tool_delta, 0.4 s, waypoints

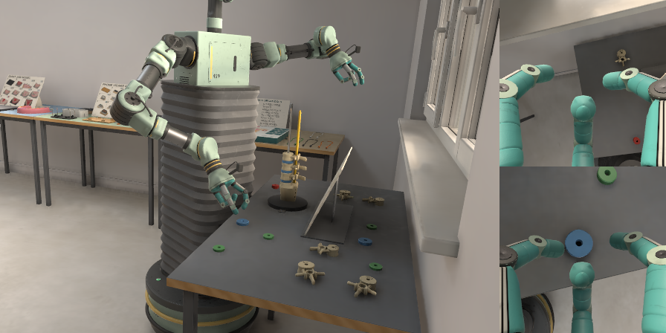R -20 485 1283, 50 77 -40, -78 21 -59, 48, tips 0 -32 138, 37 22 146, 18 -11 95. L 435 86 1751, 56 81 -20, -6 -20 -98, 50, tips 0 34 139, 39 -23 147, 18 11 95. Base. Camera 523, 1 25 97, 100 -5 0

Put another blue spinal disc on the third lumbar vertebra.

R480502536500500500499t500501499i501500500m500500500 L500500500500500500499t500500500i501500500m500500500 B500500500
